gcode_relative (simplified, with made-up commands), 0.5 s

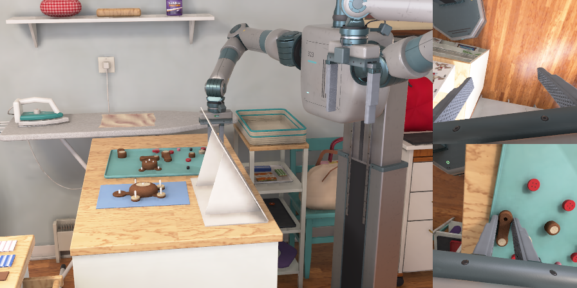R 261 -481 24, 1 0 -100, 94 -34 0, 28. L 406 455 398, 0 0 -100, 0 100 0, 128. Base. Camera 1360 1517 736, -46 -84 -29, -87 48 -1

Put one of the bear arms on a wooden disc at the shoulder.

T1 G91 G1 X26.6 Y7.5 Z40.3 A0.0 B0.0 C-1.0 S27.6
T2 G91 G1 X-0.4 Y0.0 Z0.1
